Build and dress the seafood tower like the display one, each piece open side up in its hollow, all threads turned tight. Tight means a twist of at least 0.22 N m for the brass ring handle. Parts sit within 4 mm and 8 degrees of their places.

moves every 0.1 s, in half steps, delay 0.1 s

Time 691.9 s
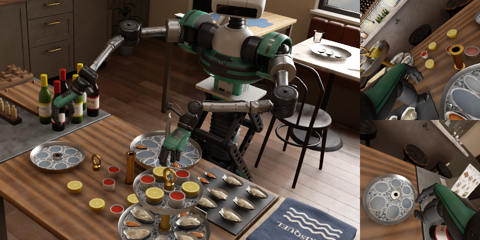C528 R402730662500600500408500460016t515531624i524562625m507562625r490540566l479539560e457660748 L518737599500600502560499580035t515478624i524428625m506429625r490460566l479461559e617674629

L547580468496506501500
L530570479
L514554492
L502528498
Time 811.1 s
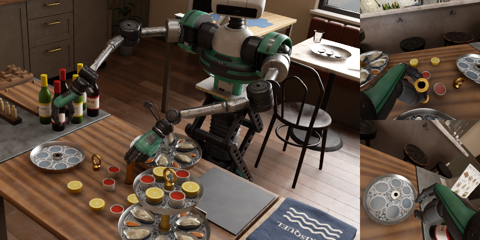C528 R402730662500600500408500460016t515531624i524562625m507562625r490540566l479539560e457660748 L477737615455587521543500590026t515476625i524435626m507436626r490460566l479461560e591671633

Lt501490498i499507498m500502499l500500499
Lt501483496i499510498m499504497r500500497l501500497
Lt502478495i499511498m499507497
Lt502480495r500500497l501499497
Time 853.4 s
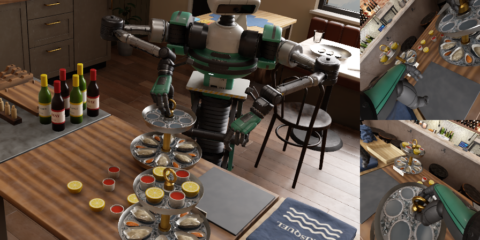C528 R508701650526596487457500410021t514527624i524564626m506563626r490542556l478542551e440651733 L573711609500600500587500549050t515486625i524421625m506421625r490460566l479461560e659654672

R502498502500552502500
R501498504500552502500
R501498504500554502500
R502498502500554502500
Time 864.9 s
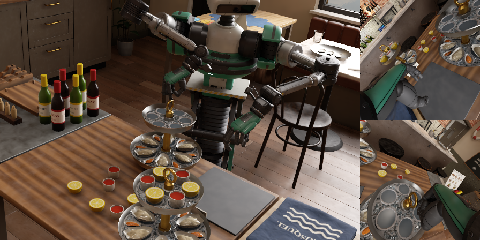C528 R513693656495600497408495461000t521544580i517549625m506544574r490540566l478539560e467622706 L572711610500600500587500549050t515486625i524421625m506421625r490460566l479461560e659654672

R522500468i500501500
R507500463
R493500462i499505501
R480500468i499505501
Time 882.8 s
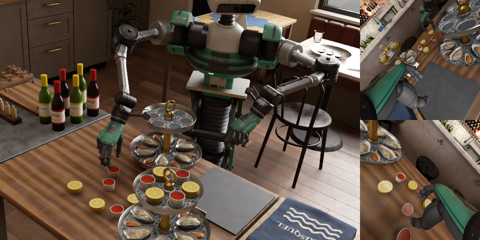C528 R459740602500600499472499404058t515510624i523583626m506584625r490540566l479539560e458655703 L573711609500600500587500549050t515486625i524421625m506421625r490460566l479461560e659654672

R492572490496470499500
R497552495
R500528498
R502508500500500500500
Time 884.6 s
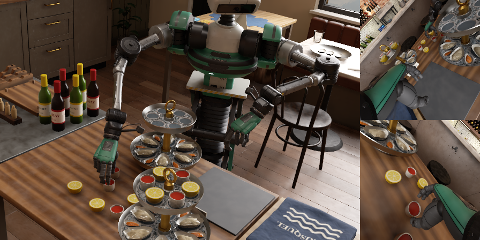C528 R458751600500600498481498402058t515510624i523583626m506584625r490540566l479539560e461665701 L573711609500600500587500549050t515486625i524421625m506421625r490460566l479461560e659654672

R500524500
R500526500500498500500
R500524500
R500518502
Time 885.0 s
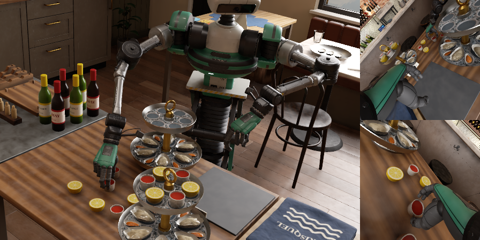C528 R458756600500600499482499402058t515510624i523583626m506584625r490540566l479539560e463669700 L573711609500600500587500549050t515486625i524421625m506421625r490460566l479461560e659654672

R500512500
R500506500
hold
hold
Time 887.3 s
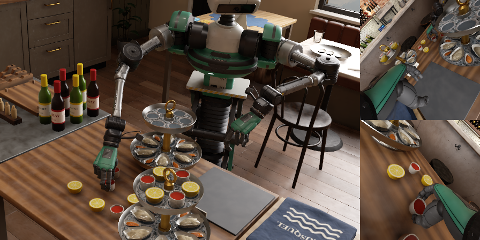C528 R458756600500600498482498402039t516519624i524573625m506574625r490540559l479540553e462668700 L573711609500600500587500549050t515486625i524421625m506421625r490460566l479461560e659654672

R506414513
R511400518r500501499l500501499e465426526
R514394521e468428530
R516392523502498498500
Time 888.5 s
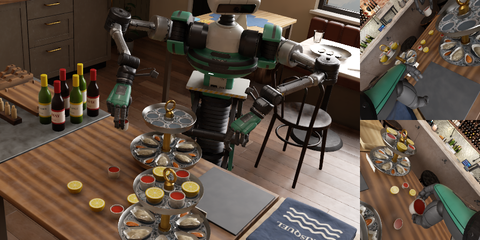C528 R471694619500600498485498401039t516519624i524573625m506574625r490543556l478542551e446637725 L573711609500600500587500549050t515486625i524421625m506421625r490460566l479461560e659654672

R560478589
R562492591502498500500
R562496591
R560500591502498498500
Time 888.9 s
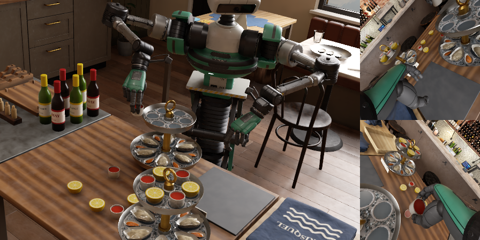C528 R482691636500600498486498401039t516519624i524573625m506574625r490543556l478542551e441637736 L573711609500600500587500549050t515486625i524421625m506421625r490460566l479461560e659654672

R557504586502498498500e491508535
R544516567e493506525
R525532537
R510532514
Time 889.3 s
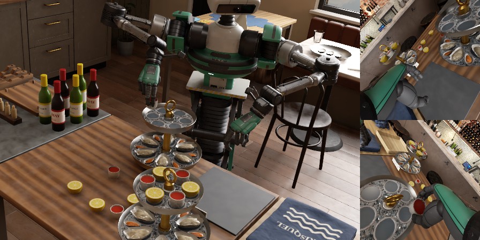C528 R493693652500600498487498401039t516519624i524573625m506574625r490543556l478542551e439639742 L573711610500600500587500549050t515486625i524421625m506421625r490460566l479461560e659654672

R502520502
R500504500502498500500
hold
hold
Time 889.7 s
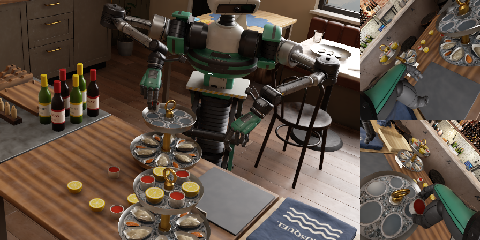C528 R493697652500600499487499401039t516519624i524573625m506574625r490543556l478542551e439640741 L573711609500600500587500549050t515486625i524421625m506421625r490460566l479461560e659654672

hold
hold
R500500500
hold
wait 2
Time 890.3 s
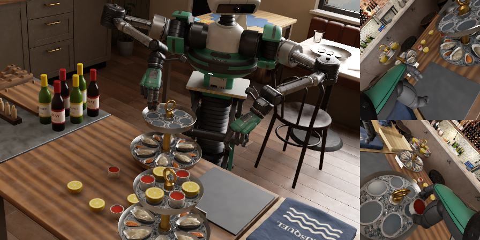C528 R493697652500600499487499401039t516519624i524573625m506574625r490543556l478542551e439640741 L573711609500600500587500549050t515486625i524421625m506421625r490460566l479461560e659654672

R500504500
R500510500
R500514500
R500518500
R500520500
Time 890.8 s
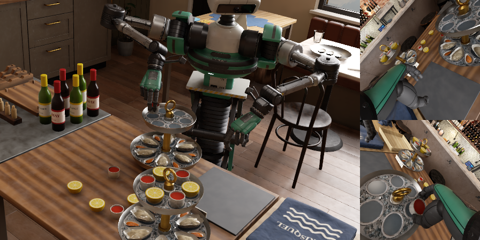C528 R493699652500600499487499401039t516519624i524573625m506574625r490543556l478542551e439641741 L573711609500600500587500549050t515486625i524421625m506421625r490460566l479461560e659654672

R502518500498502500500
R502514500
R500510502500500500500e498514500
hold
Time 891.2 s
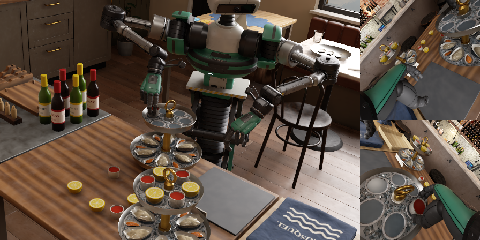C528 R493703652500600499487499401039t516519624i524573625m506574625r490543556l478542551e439643740 L573711609500600500587500549050t515486625i524421625m506421625r490460566l479461560e659654672

hold
hold
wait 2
Rt501509499i499495499
R500498500t500503500i500498500m500498500
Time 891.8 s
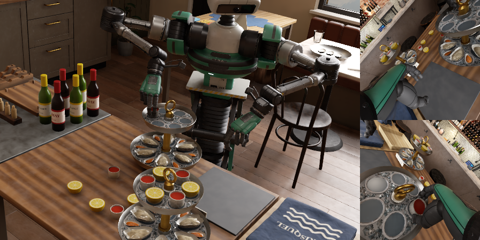C528 R493703652500600499487499401039t516519624i524573625m506574625r490543556l478542551e439643740 L573711609500600500587500549050t515486625i524421625m506421625r490460566l479461560e659654672

Rt500499500i500501500m500501500
Rt500499500
R502498500t500499500i500502500m500502500
R502496500t500498500i500503500m500503500
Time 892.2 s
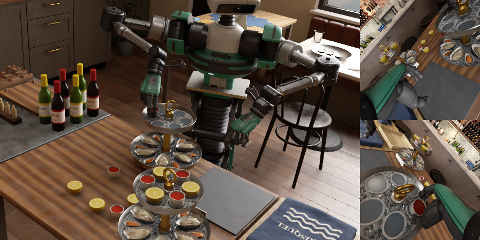C528 R493703652500600499487499401043t516517624i524575625m506576625r490543556l478542551e439643740 L573711609500600500587500549050t515486625i524421625m506421625r490460566l479461560e659654672

R500488500t500496500i500504500m500504500
R500480500t500497500i500504500r500499501l500499501
R500472500m500502500r500499502
R500470500r500498506l500499504
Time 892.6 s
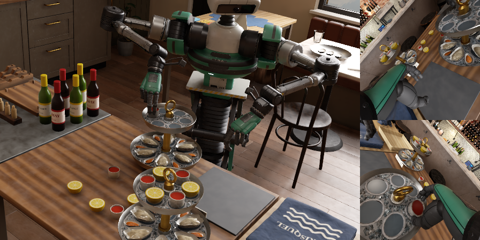C528 R493699652500600499487499401051t515514624i524579625m507580625r490542557l478541552e439642741 L573711609500600500587500549050t515486625i524421625m506421625r490460566l479461560e659654672

R498472500i500501500r500499504l501499503
R500478500r500499506l501499506
R500488500r500499505
Rl501499504
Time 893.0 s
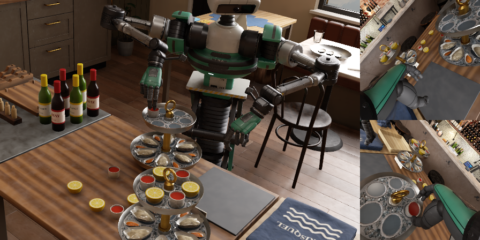C528 R493695652500600499487499401051t515514624i524580625m507580625r490540564l478539557e439641741 L573711609500600500587500549050t515486625i524421625m506421625r490460566l479461560e659654672

Rl501500502
Rr500500501
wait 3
R500478500
R500454500
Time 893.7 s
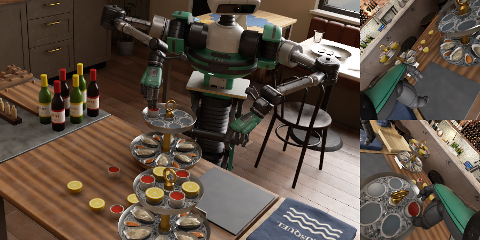C528 R493693652500600499487499401051t515514624i524580625m507580625r490540566l479539559e439641741 L573711609500600500587500549050t515486625i524421625m506421625r490460566l479461560e659654672

R500432500
R500422500502500500500
R500430500
R500448500
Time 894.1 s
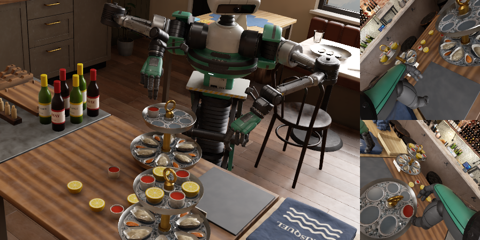C528 R493680652500600499487499401051t515514624i524580625m507580625r490540566l479539559e440637742 L573711609500600500587500549050t515486625i524421625m506421625r490460566l479461560e659654672

R500470498
hold
hold
hold
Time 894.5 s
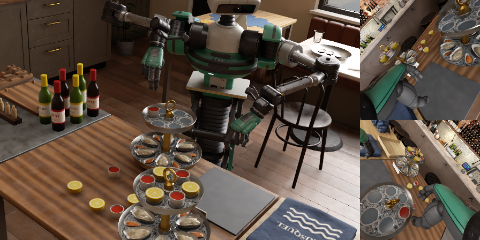C528 R493675652500600500487500401051t515514624i524580625m507580625r490540566l479539559e440636741 L573711609500600500587500549050t515486625i524421625m506421625r490460566l479461560e659654672

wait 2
B500500501
B501499503
B502499505
B503498507
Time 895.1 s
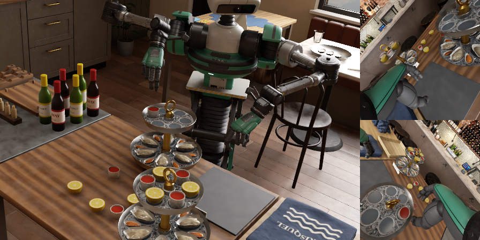C528 R494675651500600499488500401051t515514624i524580625m507580625r490540566l479539559e440636740 L573711609500600500587500549050t515486625i524421625m506421625r490460566l479461560e660654672

B504498509
B505498510
B506498512
B506497514
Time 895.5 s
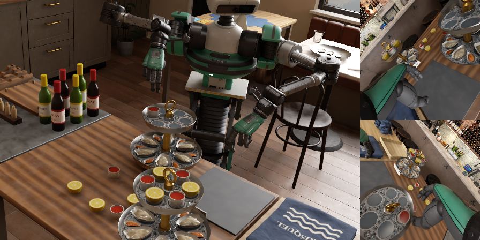C528 R496675647500600500491500400051t515514624i524580625m507580625r490540566l479539559e439636734 L577711607500600500585500552050t515486625i524421625m506421625r490460566l479461560e661654673

B506496515
B506496515
B507496516
B508496517
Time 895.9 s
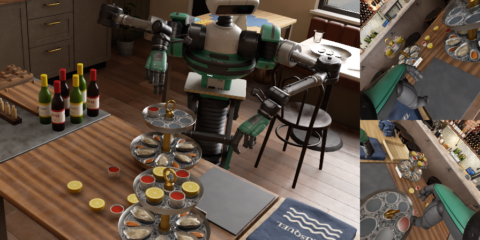C528 R498675642500600500495500400051t515514624i524580625m507580625r490540566l479539559e438636726 L581711606500600500583500556050t515486625i524421625m506421625r490460566l479461560e662654675

B508496518
B508496518
B507496518
B507497517
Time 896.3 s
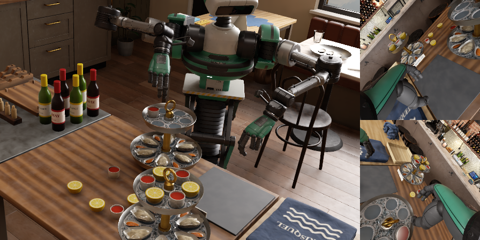C528 R502675635500600500501500400051t515514624i524580625m507580625r490540566l479539559e437636716 L587711604500600500579500561050t515486625i524421625m506421625r490460566l479461560e663654678

B507497516
B507497515
B506496514
B505497513
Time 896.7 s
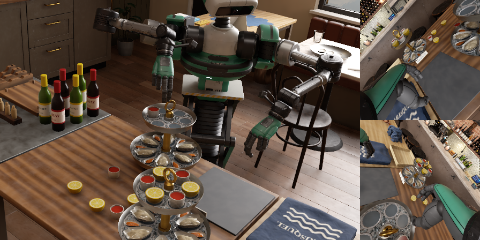C528 R505675629500600500506500400051t515514624i524580625m507580625r490540566l479539559e437636708 L591711602500600500577500564050t515486625i524421625m506421625r490460566l479461560e665654680

B505497511
B504498510
B503498508
B503499506
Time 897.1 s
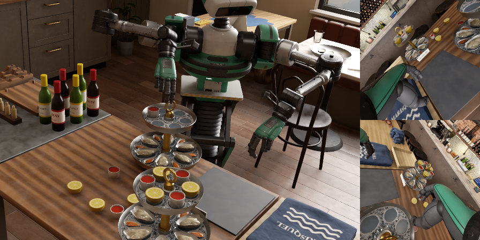C528 R507675627500600500508500400051t515514624i524580625m507580625r490540566l479539559e436636703 L594711602500600500575500566050t515486625i524421625m506421625r490460566l479461560e665654681

B502499503
hold
hold
hold
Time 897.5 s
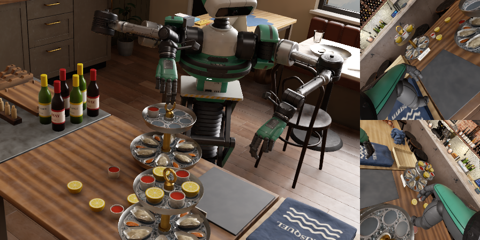C528 R507675626500600500509500400051t515514624i524580625m507580625r490540566l479539559e436636702 L594711602500600500575500566050t515486625i524421625m506421625r490460566l479461560e665654681

R500498502
hold
hold
hold
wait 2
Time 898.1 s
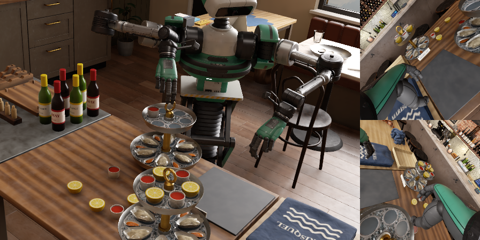C528 R507675626500600500509500400051t515514624i524580625m507580625r490540566l479539559e436636702 L594711602500600500575500566050t515486625i524421625m506421625r490460566l479461560e665654681

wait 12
R490516486500506498500t500497500i500503500m500504500
R479534470501512494500
R466552453500518492500
R458566443500522490500
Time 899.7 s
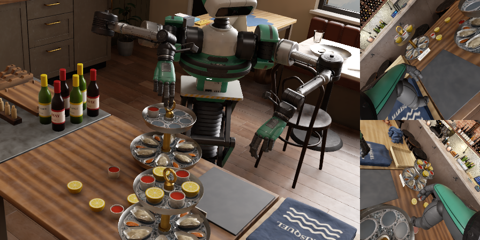C528 R504681620504600500501500400057t515511624i524583625m507583625r490540566l479539559e436639701 L594711602500600500575500566050t515486625i524421625m506421625r490460566l479461560e665654681

R453574438498524489500
R452576434498526489500
R454576434498526489500
R454576434496526489500e511510476
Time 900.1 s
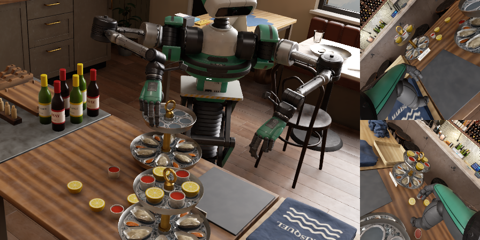C528 R495695608511599499485500401057t515511624i524583625m507584625r490540566l479539559e437643697 L594711602500600500575500566050t515486625i524421625m506421625r490460566l479461560e665654681

R452576434496528489500
R452574434494528489500
R454576434494528491500
R454576434494526491500
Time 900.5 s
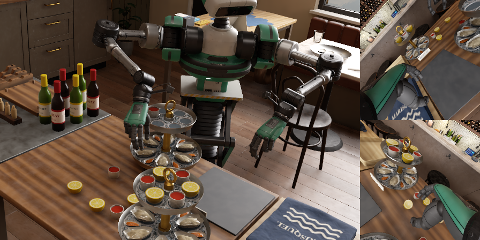C528 R485712594518598493466500406057t515511624i524583625m507584625r490540566l479539559e440647690 L594711602500600500575500566050t515486625i524421625m506421625r490460566l479461560e665654681

R454576434494526491500
R454576434494526491500
R454574434492528490500
R456576434492528490500
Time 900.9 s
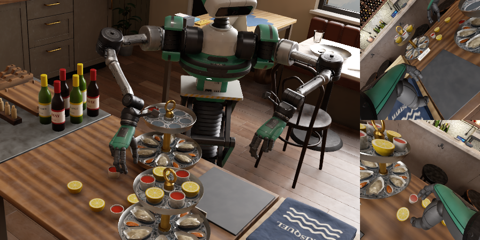C528 R475728579524596486449500414057t515511624i524583625m507584625r490540566l479539559e447654681 L594711602500600500575500566050t515486625i524421625m506421625r490460566l479461560e665654681

R461576438491524492500
R468576443493520495500
R485564461494514497500
R502548478
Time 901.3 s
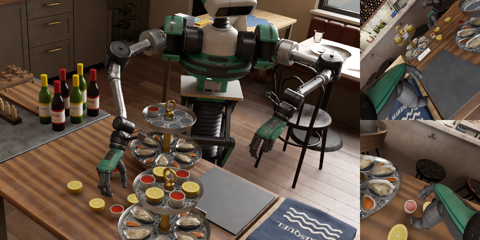C528 R467746566526594478435500424057t515511624i524583625m507584625r490540566l479539559e458665672 L594711602500600500575500566050t515486625i524421625m506421625r490460566l479461560e665654681

R506526489
R503508496
hold
hold
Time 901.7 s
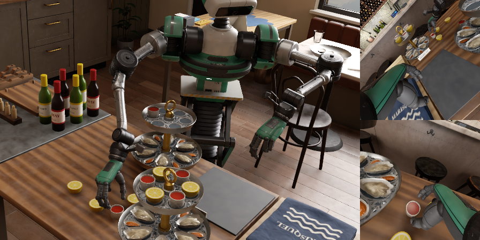C528 R468749565526594477435499424057t515511624i524583625m507584625r490540566l479539559e460667670 L594711602500600500575500566050t515486625i524421625m506421625r490460566l479461560e665654681

hold
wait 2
R502504500
R502512498
R505520495500502498500
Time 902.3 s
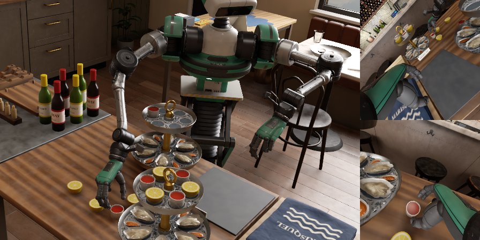C528 R468750565526594477435499424057t515511624i524583625m507584625r490540566l479539559e461668670 L594711602500600500575500566050t515486625i524421625m506421625r490460566l479461560e665654681

R507524493
R507526495
R507522495
R505518497
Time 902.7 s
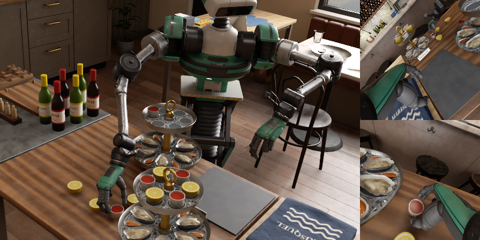C528 R469755563526594477434500425057t515511624i524583625m507584625r490540566l479539559e465672668 L594711602500600500575500566050t515486625i524421625m506421625r490460566l479461560e665654681

R505512497
R500506498
hold
hold
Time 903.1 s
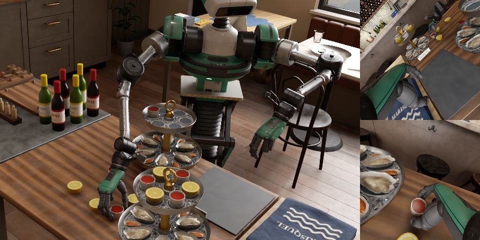C528 R470758563526594476434500425057t515511624i524583625m507584625r490540566l479539559e467674668 L594711602500600500575500566050t515486625i524421625m506421625r490460566l479461560e665654681

hold
Rt500506500i500495500m500495500
hold
Ri500495500m500495500
Rt500504500i500495500m500495500
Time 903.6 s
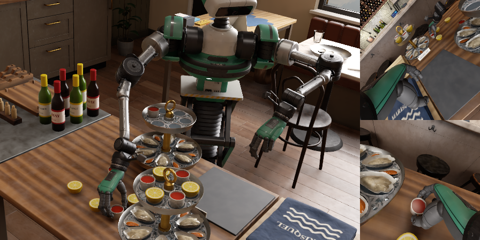C528 R470758563526594476434500425047t516516624i524578625m507579625r490540566l479539559e467674668 L594711602500600500575500566050t515486625i524421625m506421625r490460566l479461560e665654681

Rt499504500i500495500m500495500
Ri500495500m500495500
Rt500499500i499500500m500495500
Rt501503500i499499500m500499500
